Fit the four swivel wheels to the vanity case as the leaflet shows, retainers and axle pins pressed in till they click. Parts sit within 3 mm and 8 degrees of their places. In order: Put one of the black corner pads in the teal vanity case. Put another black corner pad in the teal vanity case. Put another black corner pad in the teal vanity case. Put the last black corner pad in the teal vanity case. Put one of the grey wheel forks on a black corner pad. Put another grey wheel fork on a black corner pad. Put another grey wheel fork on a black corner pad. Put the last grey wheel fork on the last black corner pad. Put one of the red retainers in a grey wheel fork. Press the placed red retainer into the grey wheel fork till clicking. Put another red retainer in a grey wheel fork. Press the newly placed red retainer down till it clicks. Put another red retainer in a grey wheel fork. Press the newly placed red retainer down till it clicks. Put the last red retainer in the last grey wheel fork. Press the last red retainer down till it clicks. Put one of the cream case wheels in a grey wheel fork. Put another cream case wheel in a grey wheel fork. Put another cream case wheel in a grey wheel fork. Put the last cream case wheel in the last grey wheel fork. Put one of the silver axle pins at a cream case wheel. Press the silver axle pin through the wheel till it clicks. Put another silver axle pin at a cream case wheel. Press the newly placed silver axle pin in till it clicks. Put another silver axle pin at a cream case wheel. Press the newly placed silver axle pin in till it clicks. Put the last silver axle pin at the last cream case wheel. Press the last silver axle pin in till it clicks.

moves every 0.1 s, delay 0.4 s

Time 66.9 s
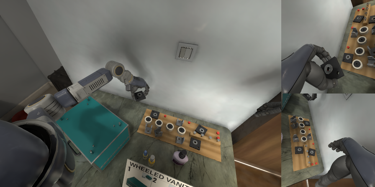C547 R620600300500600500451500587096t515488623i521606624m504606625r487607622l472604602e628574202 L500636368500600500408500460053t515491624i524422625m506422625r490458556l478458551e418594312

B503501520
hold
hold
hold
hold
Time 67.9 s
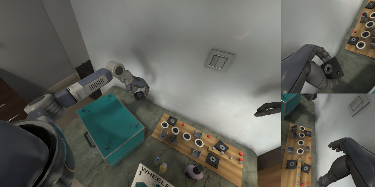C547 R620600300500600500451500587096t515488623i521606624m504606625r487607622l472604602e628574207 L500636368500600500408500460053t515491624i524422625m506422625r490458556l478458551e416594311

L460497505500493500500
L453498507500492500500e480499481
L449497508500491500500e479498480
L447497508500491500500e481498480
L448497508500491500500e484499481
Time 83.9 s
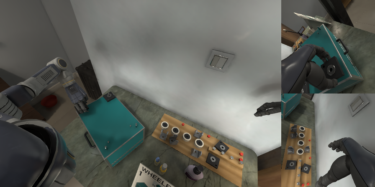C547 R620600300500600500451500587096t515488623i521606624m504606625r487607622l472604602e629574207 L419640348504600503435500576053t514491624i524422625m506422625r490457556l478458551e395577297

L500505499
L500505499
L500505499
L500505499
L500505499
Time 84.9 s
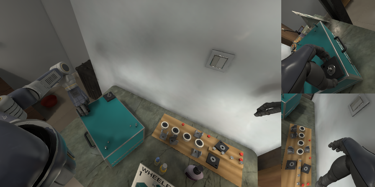C547 R620600300500600500451500587096t515488623i521606624m504606625r487607622l472604602e628574207 L419646349504600503435500576053t515491624i524422625m506423625r490457556l478458551e397580297

hold
Ri501500500r500489501l500498501
Ri502500500m501500500r500458494l502476507
Ri502500500m502500500r502437467l506446496
Rm502500500r503449448l507439468
Rl505461455
Rl501489465
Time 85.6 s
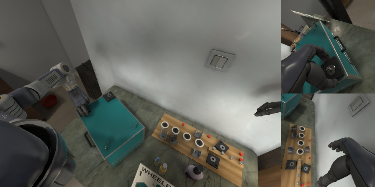C547 R620600300500600500451500587096t515488623i521606624m504606625r488604622l472604603e629574207 L419647349504600503435500576053t515491624i524422625m506423625r490457556l478458551e397580297

Rl500501484
Rt500501500i501498501m500499500r500501495l500501494 Lt503476497i499511499
R500505500t500505501i501494501m500495500 Lt501488500i500505500m500506499
R501513502i500494501 Lt499500500i500499500m500499500
R502525504500499500500t500505501m500495500 L499500499t499502500i500498500m500498500
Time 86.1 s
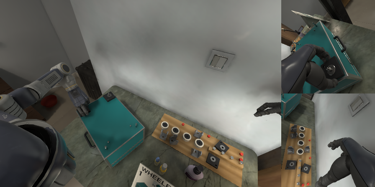C547 R620600300500600500451500587096t515488623i523606624m506606625r490539571l479538566e629574207 L419647349504600503435500576053t515491624i524422625m506423625r490457556l478458551e397580297

R503536507500498500500t500507501i500499500m500498500r500500499l500500499e497517505 Lt499502500i500497500m500497500
R504545509500498500500t500501500m500498500e496520507 L500494499t500503500i500497500m500497500
R505550510500498500500e494524508 L500484499t500507500i500490500m500490500r500501502l500501502
R505552510501497500500e493524510 L500477501499496501500t500504500r500501504l500501503
R504553510t500499500e493523512 L500476503496488501500t500501500r500503505l501502506
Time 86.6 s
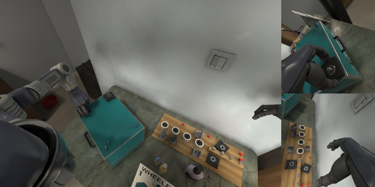C547 R620606302500600500451500587092t515493624i524599625m506601625r490540567l478539560e628578208 L419647349504600503435500576057t515493624i524421625m507421625r490457556l478458551e397580298

R504553510500498499500e492523514 L501481505494481502500r500501506l500501504
R504553511500497499500e492522517 L501486508493475503500r500500504
R505553511e491521519 L500488509493472503500r500499503l500500502
R505553511500498500500e490519520 L500489509492472503500r500500502
R504549510501498500500e490517522 L500489508492472503500r500500502l501500502
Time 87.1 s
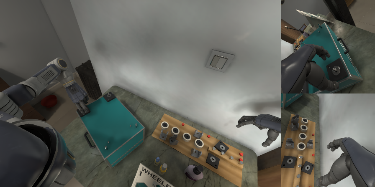C547 R623634308499600500447500585090t515494624i524599625m506600625r490540566l478539559e625590212 L419640349503600500429502571073t515498625i524410625m507411625r490459560l478460554e396577297

R504546509501498500500e490515522 L500490508492472503500
R504537507500498499500 L499490508493473503500r500500501
R503526505 L500490508494475503500l500501501
R501514502 L500491506495479502500
R500505500501500500500 L500494504496484501500
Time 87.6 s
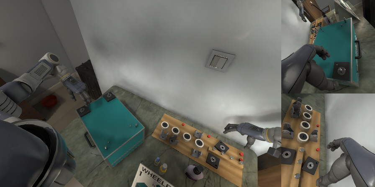C547 R625663314499600500443500582090t515494624i524599625m506600625r490540566l478539559e620601222 L420633354500599486404504528072t515497625i524410625m507410625r490459565l478460558e395575297

L500496502497491501500
hold
hold
hold
hold
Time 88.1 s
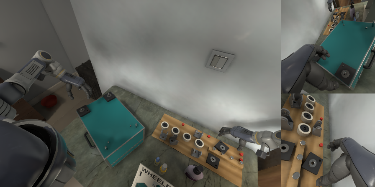C547 R626675317500600500441500581090t515494624i524599625m506600625r490540566l478539559e616605229 L419629358504597475401501485072t515497625i524410625m507410625r490460566l478461559e394574294

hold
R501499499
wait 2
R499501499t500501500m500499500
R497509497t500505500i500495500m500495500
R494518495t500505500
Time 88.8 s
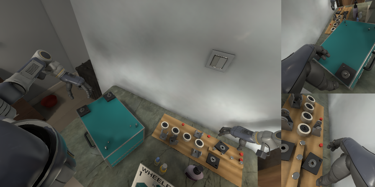C547 R627675317500600500441500581090t515494624i524599625m506600625r490540566l478539559e617605229 L419628358504597474402500483072t515497625i524410625m507410625r490460566l478461559e394574295

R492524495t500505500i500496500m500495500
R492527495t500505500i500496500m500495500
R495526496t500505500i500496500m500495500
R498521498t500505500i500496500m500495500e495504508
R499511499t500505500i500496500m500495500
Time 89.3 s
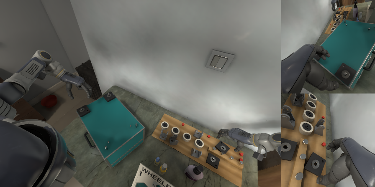C547 R625679316500600500441500581082t515498624i524595626m506596625r490540566l478539559e615607229 L419628358504597474401500483072t515497625i524410625m507410625r490460566l478461559e394574295

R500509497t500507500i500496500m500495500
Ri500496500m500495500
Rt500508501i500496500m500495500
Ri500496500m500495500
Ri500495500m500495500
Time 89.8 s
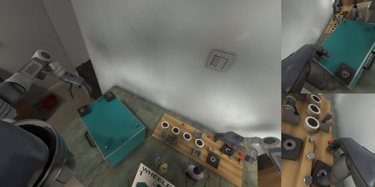C547 R624689316501600499442501581071t514501624i524588626m506587625r490540566l478539559e613610232 L420628358505597474402500483072t515497625i524410625m507410625r490460566l478461559e395574295

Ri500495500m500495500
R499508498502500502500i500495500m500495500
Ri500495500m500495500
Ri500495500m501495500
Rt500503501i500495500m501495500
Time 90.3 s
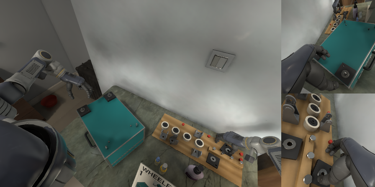C547 R624689316502600498442502581063t515502624i524582626m506580625r490540566l478539559e613609232 L420628359504597474401500483072t515497625i524410625m507410625r490460566l478461559e395574296

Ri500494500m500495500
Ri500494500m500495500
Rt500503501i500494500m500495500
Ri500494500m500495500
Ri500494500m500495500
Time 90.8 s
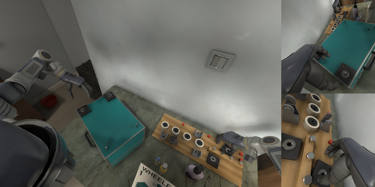C547 R624689316502600498442502581056t515502624i524574626m507572625r490540566l478539559e613609232 L420628359504597474401500483072t515497625i524410625m507410625r490460566l478461559e395574296

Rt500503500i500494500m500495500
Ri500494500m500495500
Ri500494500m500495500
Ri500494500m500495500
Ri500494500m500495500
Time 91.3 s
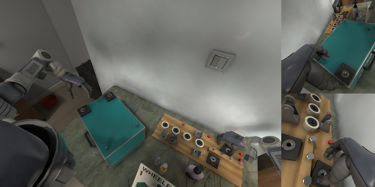C547 R624689316502600499442502581049t515500624i524565626m506565625r490540566l478539559e613609232 L420628358504597474401500483072t515497625i524410625m507410625r490460566l478461559e395574295

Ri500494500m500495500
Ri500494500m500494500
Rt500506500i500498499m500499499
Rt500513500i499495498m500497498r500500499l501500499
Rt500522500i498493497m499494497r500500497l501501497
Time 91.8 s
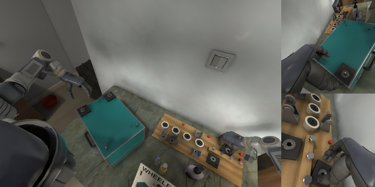C547 R624689316502600498442502581039t515502624i524555626m506556626r490540566l478539559e613609232 L420628358504597474401500483072t515497625i524410625m507410625r490460566l478461559e395574295

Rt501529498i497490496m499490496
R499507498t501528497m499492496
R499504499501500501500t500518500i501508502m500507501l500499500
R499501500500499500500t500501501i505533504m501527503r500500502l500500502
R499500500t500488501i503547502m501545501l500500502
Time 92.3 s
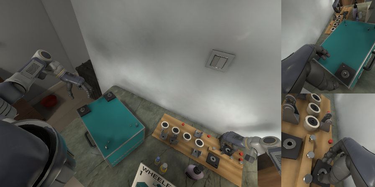C547 R624689316502600498442502581029t515505624i523547624m506551624r490540564l479539557e613609232 L420628359504597474401500483072t515497625i524410625m507410625r490460566l478461559e395574296

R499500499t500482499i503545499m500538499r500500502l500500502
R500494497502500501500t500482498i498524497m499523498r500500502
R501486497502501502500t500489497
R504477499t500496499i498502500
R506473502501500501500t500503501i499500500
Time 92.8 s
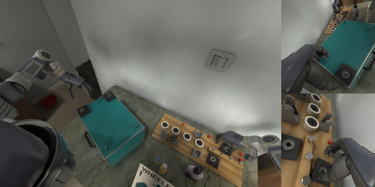C547 R623688316502600498441503581067t515503626i526585628m507586628r490540565l479539558e613609231 L420628358504596474401500483072t515497625i524410625m507410625r490460566l478461559e394574295

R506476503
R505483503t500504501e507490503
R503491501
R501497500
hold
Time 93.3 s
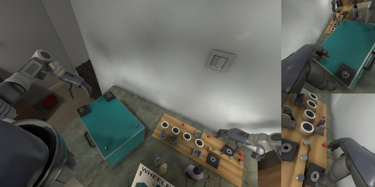C547 R625678316500600500442501581093t515491624i524600626m506599626r490540566l479539559e615607228 L419628358504597474401500483072t515497625i524410625m507410625r490460566l478461559e394574295

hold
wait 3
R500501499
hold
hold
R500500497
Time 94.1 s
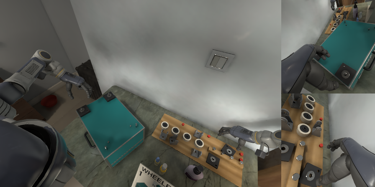C547 R626675317500600500442500581090t515494625i524599625m506599626r490540566l479539559e617605229 L419628358504597474401500483072t515497625i524410625m507410625r490460566l478461559e394574295

R504499491500498500500
R508499485500497501500
R511499482501496501500
R510500483501496500500
R506499489
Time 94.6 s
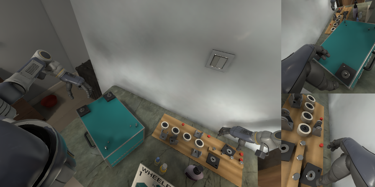C547 R626676316500600500441501581090t515494625i524599625m506599626r490540566l479539559e617605228 L419628358504597474401500483072t515497625i524410625m507410625r490460566l478461559e394574295

R502499496500499500500
hold
hold
hold
hold
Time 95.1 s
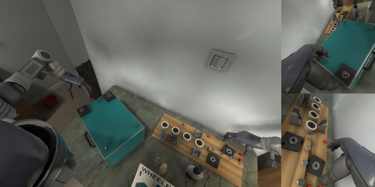C547 R630675309500600501437499578090t515494625i524599625m506599626r490540566l479539559e617605225 L419628358504597474401500483072t515497625i524410625m507410625r490460566l478461559e394574295

R497508497t500504500i500495500m500496500
R495518495
R494525494i500496500m500496500
R494527494t500503500i500496500m500496500
R496525496t500503500i500496500m500496500e495505508
R498520498t500503500i500496500m500496500e497502510
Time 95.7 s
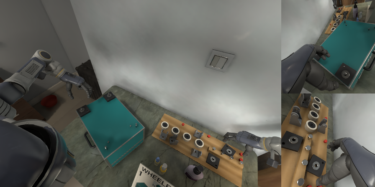C547 R630677309500600500437499577088t515495625i524598626m506599626r490540566l479539559e616605225 L419628358504597474401500483072t515497625i524410625m507410625r490460566l478461559e394574295

R500510499t500503500i500496500m500495500e498501507
R500503499500500500500t500503500i500496500m500495500e499501503
Rt500503500i500496500m500495500
Rt500503500i500496500m500495500
Rt500503500i500496500m500495500
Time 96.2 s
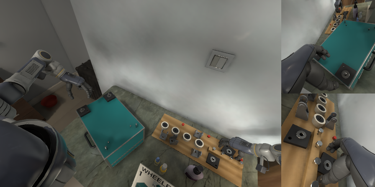C547 R628690307500600500437500577075t515501625i524591626m506592626r490540566l479539559e613610227 L419628358504597474401500483072t515497625i524410625m507410625r490460566l478461559e394574295

Rt500503500i500495500m500495500
Rt500503500i500495500m500495500
Rt500503500i500495500m500494500
Rt500503500i500495500m501494500
Rt500499500i500495500m501499500
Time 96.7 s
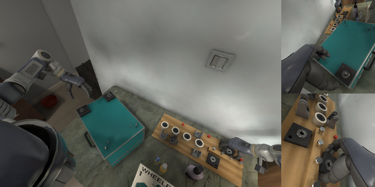C547 R628691307500600500437500577064t515505625i524584626m506584626r490540566l479539559e613610228 L419628358504597474401500483072t515497625i524410625m507410625r490460566l478461559e394574295

Rt500503500i500499500m500498499
Rt500514499i500496499m500494498r500500498l500500499
Rt501523498i499492499m499490497r500500497l501500497
Rt501525497i499490498m500489497
Rt502525497i499488498m499487497r500500497l501501497
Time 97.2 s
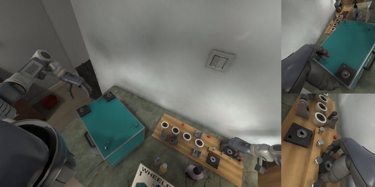C547 R628691307500600500437500577056t515506625i524578626m507578626r490540566l479539559e613610228 L419628358504597474401500483072t515497625i524410625m507410625r490460566l478461559e394574295

Ri499487498m500486497r500500497
Rl500500498
Rr500500497l500500498
R500499499
Rr500500497l500501498
hold
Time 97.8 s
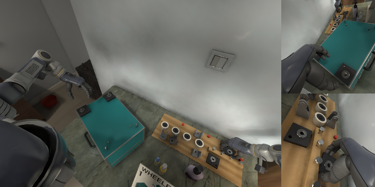C547 R628691307500600500437500577053t515509625i524577625m506577625r491540562l479540555e613610228 L419628358504597474401500483072t515497625i524410625m507410625r490460566l478461559e394574295

R500499499
Rr499501499l500501499
hold
R500494499
R500484499r500501499l500500499
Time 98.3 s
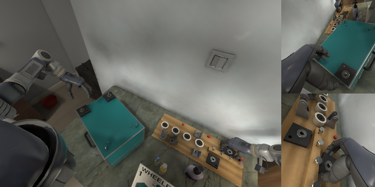C547 R628691307500600500437500577053t516509625i524577625m507577625r491540558l479541552e613610228 L419628358504597474401500483072t515497625i524410625m507410625r490460566l478461559e394574295

R500471499
R500458499
R500448499r500502499e514482485
R499442499e516478487
R490443498499499500500e513480487
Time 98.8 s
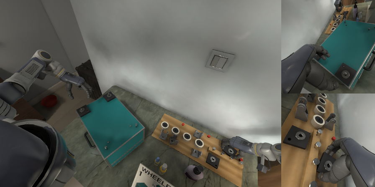C547 R628686307500600500437500577053t516509625i524577625m507577626r490541557l478542551e613609226 L419628358504597474401500483072t515497625i524410625m507410625r490460566l478461559e394574294

R477448497e508485486
R463458497e504491485
R451471496e500497486
R443483495e498502490
R440491496e497504494
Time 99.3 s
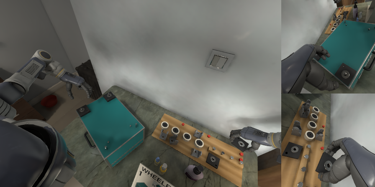C547 R625657307500600500436501577053t516509625i524577625m507577626r490543556l478541551e620600218 L419628358504597474401500483072t515497625i524410625m507410625r490460566l478461559e394574295

R439494496e497505498
R440494495e497506503
R441494495e497506508
R440495495e497507513
R440495495e497508519
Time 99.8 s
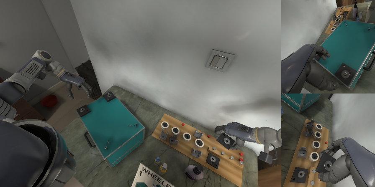C547 R597646305501600499436501577053t516509625i524577625m507577626r490543556l478541551e620599211 L420628358504597474401500483072t515497625i524410625m507410625r490460566l478461559e394574295

R440494495e495510525
R440494495500499501500e493511530
R441494495
R441495495
R440495495
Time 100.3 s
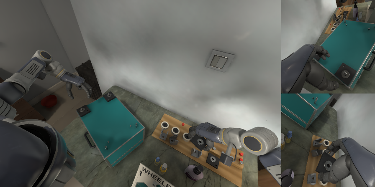C547 R564643303501600499436501577053t516509625i524577625m507577626r490543556l478541551e619602216 L420628358504597474401500483072t515497625i524410625m507410625r490460566l478461559e394574295

R440494495
R441494495
R441494495e464508549
R441494495e460503549
R440494494e455500546
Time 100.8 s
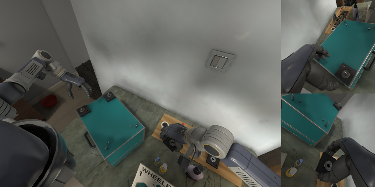C547 R531640301500600499435501576053t516509625i524577625m507577626r490543556l478541551e611610236 L420628358504597474401500483072t515497625i524410625m507410625r490460566l478461559e394574295

R440495494e451497543
R440495494e449494539
R440494494e446491534
R442494494e446488527
R445494494e449487521
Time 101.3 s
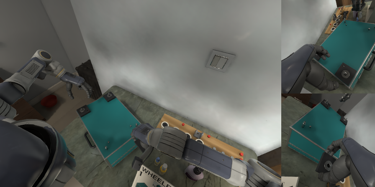C547 R499637298500600499435501576053t516509625i524577625m507577626r490543556l478541551e591613262 L420628358504597474401500483072t515497625i524410625m507410625r490460566l478461559e394574294

R454495495e457488514 L501499498
R467496496e468490509
R481497497
R493498497
R499499498
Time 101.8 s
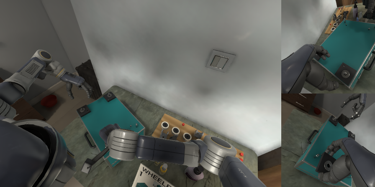C547 R468635296500600499435501576053t516509625i524577625m507577626r490543556l478541551e563608279 L420628358504597474401500483072t515497625i524410625m507410625r490460566l478461559e394574294

hold
hold
hold
R501500499
hold
